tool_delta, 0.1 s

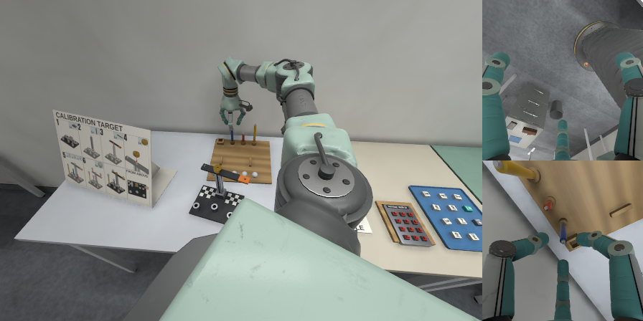R -41 518 684, 0 100 0, -90 0 -44, 44, tips 0 -30 147, 26 14 146, -26 16 146. L -429 216 -140, 0 100 0, 52 0 86, 142, tips 0 82 147, 71 -41 147, -71 -41 147. Base. Head -59 48. Camera 646, 0 75 66, 100 0 0

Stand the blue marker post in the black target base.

R499500505500500500495t500505499i497499500m503498500 L500500500500500500500 B500500500
